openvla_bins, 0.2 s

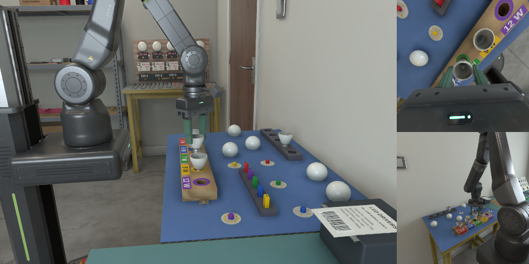R -7 15 848, 2 96 28, -69 22 -69, 46. Base. Camera 1148, -2 -96 -29

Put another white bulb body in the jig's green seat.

128 135 130 128 128 128 98 128 128 128
